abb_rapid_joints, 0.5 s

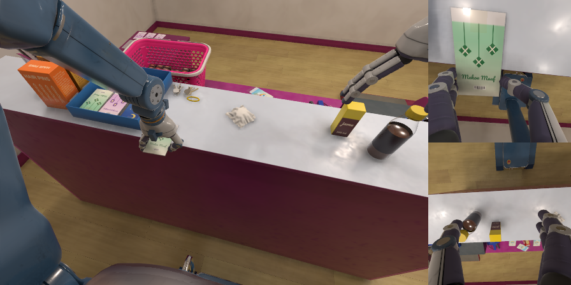R joints 161 0 81 0 -79 -90, 547 -225 242, 0 0 -100, 0 100 0, 126, tips 0 -75 146, 12 74 147, -12 74 147. L joints 154 10 120 -16 -27 103, 490 254 3, 12 -1 -99, 7 -100 2, 68, tips 0 8 142, 12 -77 145, -12 -78 145. Torso joints 754. Camera 153 19 510, 60 16 -78, 25 -97 0
T_ROB_R: MoveAbsJ [161.3,0.0,81.3,0.0,-79.1,-90.0], vmax, fine, tool0;
T_ROB_R: g_MoveTo 126.1;
T_ROB_R: Set_thumb [0.0,-74.9,145.6];
T_ROB_R: Set_index [11.5,73.6,146.7];
T_ROB_R: Set_middle [-11.5,73.6,146.7];
T_ROB_L: MoveAbsJ [154.1,9.7,120.0,-16.2,-26.8,103.0], vmax, fine, tool0;
T_ROB_L: g_MoveTo 67.7;
T_ROB_L: Set_thumb [0.0,7.6,142.0];
T_ROB_L: Set_index [11.5,-76.7,144.8];
T_ROB_L: Set_middle [-11.5,-77.8,145.0];
Set_torso [754.4];

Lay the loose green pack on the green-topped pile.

T_ROB_R: MoveAbsJ [161.2,0.0,81.2,0.0,-79.1,-90.0], vmax, fine, tool0;
T_ROB_L: MoveAbsJ [156.3,9.0,117.6,-13.3,-31.3,100.6], vmax, fine, tool0;
T_ROB_L: g_MoveTo 53.2;
T_ROB_L: Set_thumb [0.0,0.0,139.0];
T_ROB_L: Set_index [11.5,-73.2,147.5];
T_ROB_L: Set_middle [-11.5,-72.7,147.5];
